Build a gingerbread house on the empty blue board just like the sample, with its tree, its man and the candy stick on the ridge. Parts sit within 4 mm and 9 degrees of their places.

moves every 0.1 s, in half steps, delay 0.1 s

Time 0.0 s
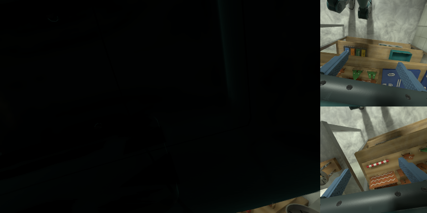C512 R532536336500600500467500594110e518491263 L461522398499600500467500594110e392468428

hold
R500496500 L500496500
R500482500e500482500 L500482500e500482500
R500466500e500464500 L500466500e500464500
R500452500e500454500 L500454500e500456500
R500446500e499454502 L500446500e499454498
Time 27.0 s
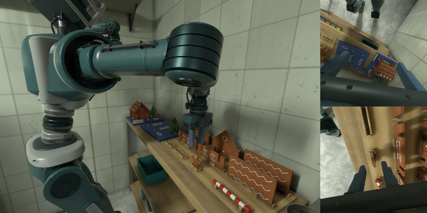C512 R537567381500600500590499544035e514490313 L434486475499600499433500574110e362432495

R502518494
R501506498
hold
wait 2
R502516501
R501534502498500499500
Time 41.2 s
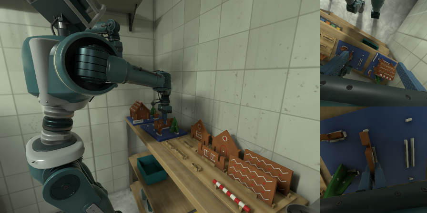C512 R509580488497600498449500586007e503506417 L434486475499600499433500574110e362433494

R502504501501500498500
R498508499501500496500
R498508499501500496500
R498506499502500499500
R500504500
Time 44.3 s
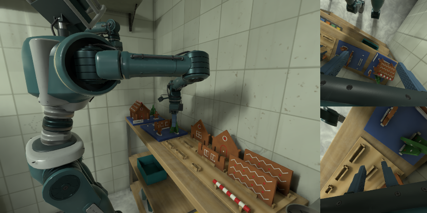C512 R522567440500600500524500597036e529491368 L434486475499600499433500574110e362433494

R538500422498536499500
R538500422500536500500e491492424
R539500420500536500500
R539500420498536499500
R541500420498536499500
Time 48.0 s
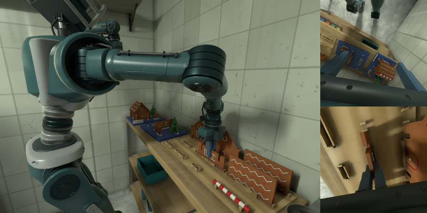C512 R556582391501600499591500542007e524494332 L434485475499600499433500574110e362432495

R468432543499472502500
R461424555499466502500
R455422560499464502500
R455424560499464502500
R454426562500464500500
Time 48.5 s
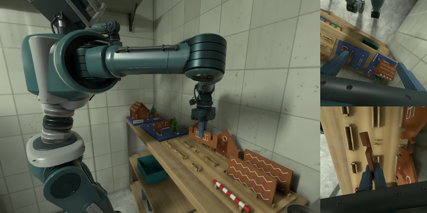C512 R547563403500600500578500562007e525488334 L434486475499600499433500574110e362432495

R449432566500464500500e512468550
R445442571499464502500
R444462577499464502500
R440478580499464502500
R445490573499470502500
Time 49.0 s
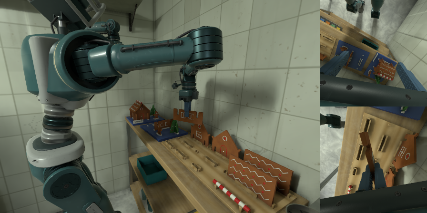C512 R533546422500600499552501585007e529481348 L434486475499600499433500574110e362432495

R455498560500476500500
R475500534502486501500
R493500510502494501500
R500500500
hold
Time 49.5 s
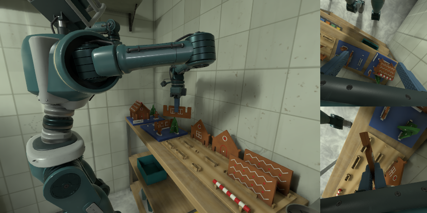C512 R523545434499600499535501594007e529481361 L434486475499600499433500574110e362432495

B500500501
B502503511
B505509528
B507514544
B507516549
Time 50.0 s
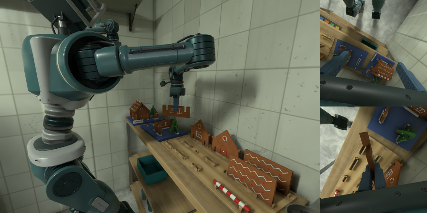C512 R522545440499600500531501595007e530481367 L431485477499600500430500571110e357432495

B506514541
B504509526
hold
hold
hold
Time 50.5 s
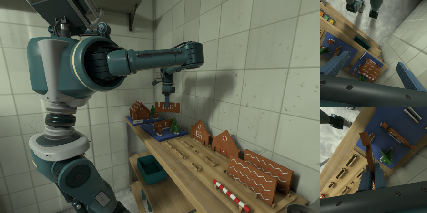C512 R512545461500600499519501598007e530481390 L418486487500600499422500562110e343432494

hold
hold
hold
hold
R491502529500490500500
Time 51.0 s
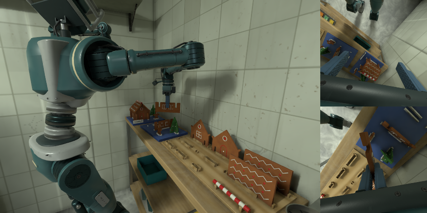C512 R513545461500600499519501598007e530481389 L418486487499600499422500562110e343432494

R482504561499478502500
R474512580499470502500
R472522588502468501500
R472532588502466501500
R472540586502466501500
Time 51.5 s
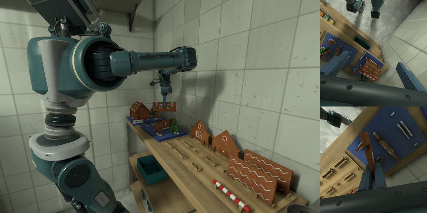C512 R508548477498600498499502600007e526483405 L418486487499600499422500562110e343432494

R474550580502466501500
R476560574502468499500
R477566568502468499500
R479566565502468501500
R483562557502470501500
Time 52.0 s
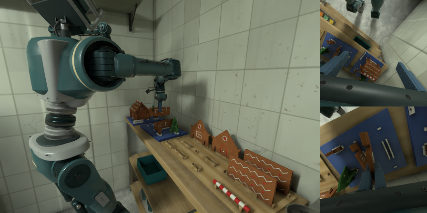C512 R500563498498600498468501595007e513493427 L418486487499600499422500562110e343432494

R485556550502474501500
R491544531502484499500
R495534515501492498500
R500518506
hold
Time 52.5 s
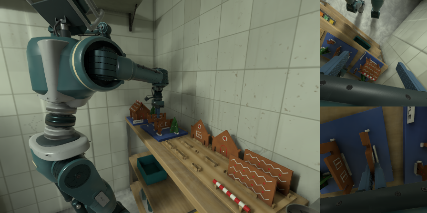C512 R497576509498600498450501587007e500502437 L418486487499600499422500562110e343432494

hold
R498506499501500502500
R498514499
R499516498
R498512499
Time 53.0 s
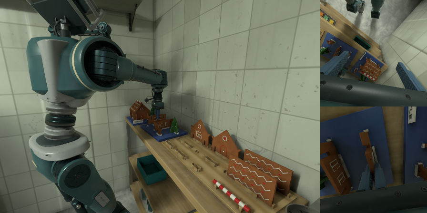C512 R497579509497600499450500587007e500504437 L418486486499600499422500562110e343432494

R501508502
R503504503
R502504501502500499500
R499508498504500495500
R499508498
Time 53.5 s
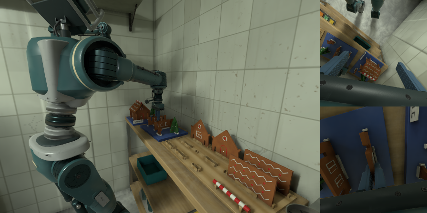C512 R497581509498600499450499587007e499505437 L418486487499600499422500562110e343432494

R498506499
hold
hold
R500502500500500500515
hold
